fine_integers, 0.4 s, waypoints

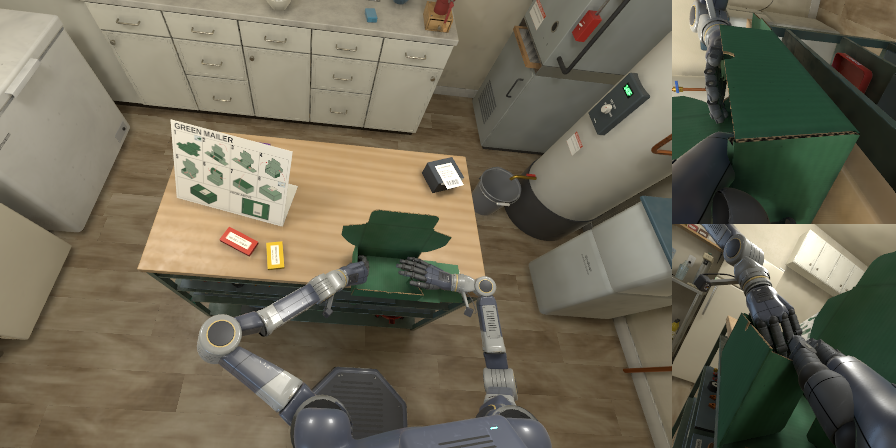R 494 -93 890, -1 64 -77, 27 74 62, 28, tips 50 106 73, 27 143 97, 4 154 102, -17 145 97, -40 122 84. L 537 115 911, 69 -1 -73, 1 100 -1, 6, tips 9 -37 123, 21 -58 123, 5 -59 124, -12 -59 121, -28 -62 109. Base. Camera 159 255 1972, 45 -6 -89, 5 -99 9
49425,-9325,89020,-3909,-28323,-10287,2756,4996,10589,7347,2670,14337,9672,437,15353,10166,-1714,14507,9712,-3962,12218,8431,53713,11498,91096,24,23857,-138,604,902,-3729,12335,2064,-5800,12327,458,-5866,12393,-1249,-5881,12079,-2759,-6198,10900,0,0,0

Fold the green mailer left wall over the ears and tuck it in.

49600,-9358,87957,-4048,-28084,-10041,2873,5100,10449,7479,2707,14385,9659,430,15350,10171,-1706,14509,9708,-4113,11579,9206,54122,11672,91305,207,23519,-109,1311,969,-3470,12266,2064,-6219,12329,458,-6275,12393,-1248,-6332,12076,-2756,-6611,10900,-3,-15,-8
